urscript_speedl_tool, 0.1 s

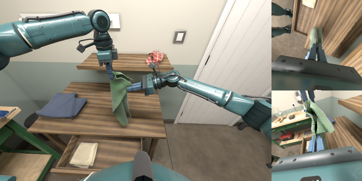R -29 319 398, -95 31 7, 8 1 100, 4. L -115 248 407, 4 100 0, -10 0 100, 7. Base. Head 3 40. Camera 1436, 0 64 77, 100 0 0

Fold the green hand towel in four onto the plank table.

speedl(in_tool([0.122, 0.001, -0.078, -0.04, -0.45, 0.02]), a=5) # right
rq_move(254) # right
speedl(in_tool([0.001, 0.000, -0.020, 0.01, -0.10, 0.06]), a=5) # left
rq_move(245) # left
set_base([0.000, 0.000, 0.00])
set_head([0.00, 0.00])
